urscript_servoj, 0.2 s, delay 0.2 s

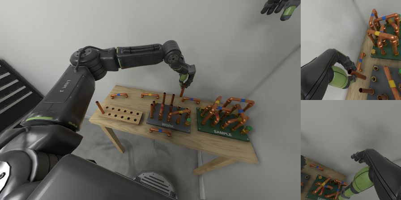R joints 129 26 -82 61 -94 99 -144, 552 -183 522, 0 0 -100, 100 -4 0, 96, tips 15 -12 123, 21 106 124, 4 106 125, -13 107 122, -28 104 102. L joints 97 24 -90 86 82 -56 24, 563 -12 211, 2 -3 -100, -73 68 -4, 7, tips 15 -34 124, 25 -56 126, 7 -56 125, -10 -43 56, -22 -41 51. Torso joints 458. Base. Camera 100 24 560, 64 22 -74, 32 -95 0
servoj([2.2451, 0.4536, -1.4308, 1.0606, -1.6428, 1.7317, -2.5116]) # right
rq_move(0) # right
set_thumb([0.015, -0.012, 0.123]) # right
set_index([0.021, 0.106, 0.124]) # right
set_middle([0.004, 0.106, 0.125]) # right
set_ring([-0.013, 0.107, 0.122]) # right
set_little([-0.028, 0.104, 0.102]) # right
servoj([1.6949, 0.4103, -1.5791, 1.5025, 1.4274, -0.9791, 0.4137]) # left
rq_move(237) # left
set_thumb([0.015, -0.034, 0.124]) # left
set_index([0.025, -0.056, 0.126]) # left
set_middle([0.007, -0.056, 0.125]) # left
set_ring([-0.010, -0.043, 0.056]) # left
set_little([-0.022, -0.041, 0.051]) # left
set_torso([0.458])
set_base([0.000, 0.000, 0.0000])

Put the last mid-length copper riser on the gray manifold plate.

servoj([2.2464, 0.4534, -1.4302, 1.0589, -1.6422, 1.7328, -2.5126]) # right
servoj([1.5701, 0.3652, -1.6551, 1.4796, 1.2368, -0.8656, 0.5461]) # left
rq_move(255) # left
set_thumb([0.018, -0.051, 0.118]) # left
set_index([0.022, -0.046, 0.122]) # left
set_middle([0.006, -0.049, 0.121]) # left
set_little([-0.021, -0.041, 0.051]) # left
set_base([0.000, 0.000, -0.0002])
